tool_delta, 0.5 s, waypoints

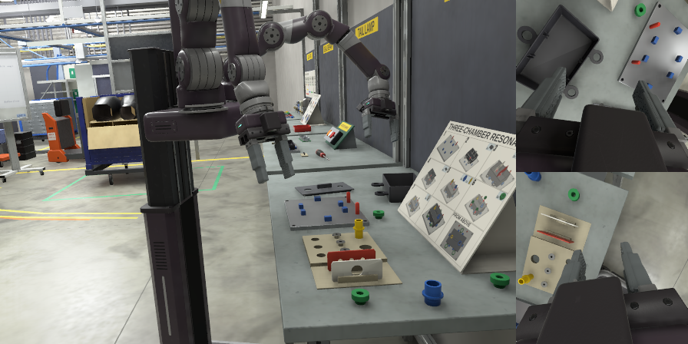R 23 180 810, 20 91 -36, -87 -1 -50, 50. L 401 202 1396, -8 89 -45, -93 -24 -29, 94. Base. Camera 410, -1 21 98, 100 7 0

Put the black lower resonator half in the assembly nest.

R500500500 L484466524500500560500 B500500500
